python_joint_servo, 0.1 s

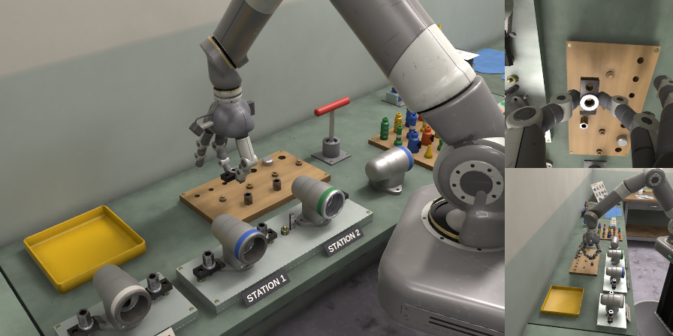R joints 0 35 -23 102 3 55 -23, 579 -171 939, -1 0 -100, 92 -40 -1, 19, tips 0 -23 175, 30 98 175, 0 20 178, -30 94 176. Torso joints 777. Camera 28 748 1567, 42 -76 -50, -89 -46 -5
arm.servo_j([0.004, 0.611, -0.402, 1.782, 0.054, 0.959, -0.396])
arm.gripper.move(0.019)
arm.move_thumb(0.000, -0.023, 0.175)
arm.move_index(0.030, 0.098, 0.175)
arm.move_middle(0.000, 0.020, 0.178)
arm.move_ring(-0.030, 0.094, 0.176)
torso.move(0.777)

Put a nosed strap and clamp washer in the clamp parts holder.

arm.servo_j([0.033, 0.712, -0.377, 1.669, 0.077, 0.962, -0.398])
arm.gripper.move(0.005)
arm.move_thumb(0.000, -0.010, 0.170)
arm.move_index(0.030, 0.096, 0.176)
arm.move_middle(0.000, -0.001, 0.169)
